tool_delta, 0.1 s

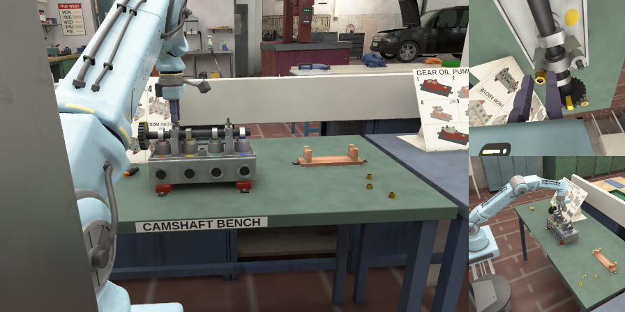R -166 215 909, -1 100 -1, -8 -1 -100, 20. Base. Camera 395, -1 34 94, 100 2 0

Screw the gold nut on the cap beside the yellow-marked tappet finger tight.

R504499500500501449500 B500500500
